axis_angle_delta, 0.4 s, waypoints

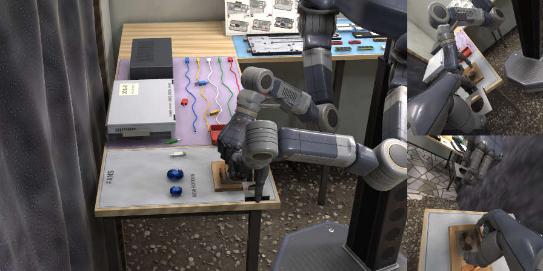R 483 56 50, 0 0 -100, 84 54 0, 37, tips 15 11 125, 15 82 125, 6 44 74, -10 40 66, -22 39 59. L 525 222 102, 0 0 -100, 35 94 -1, 51, tips 15 -14 124, 23 -80 125, 6 -80 125, -11 -42 56, -22 -42 51. Base. Camera 1071 1138 896, -35 -78 -52, -91 41 0

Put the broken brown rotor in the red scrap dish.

right position: 0.0 0.1 -2.2; rotation: -0.69 0.72 0.01 0.1; gripper: 2.7; thumb: 0.0 0.7 0.0; index: 0.0 -0.5 0.0; middle: 0.0 0.0 0.0; ring: 0.0 0.0 0.0; little: 0.0 0.0 0.0
left position: 0.0 0.0 0.0; gripper: 3.6; thumb: 0.4 -4.6 -1.5; index: -0.2 2.4 -0.5; middle: -0.1 2.3 -0.7; ring: 0.0 0.0 0.0; little: 0.1 0.0 0.0
base: 0.0 0.0 0.0
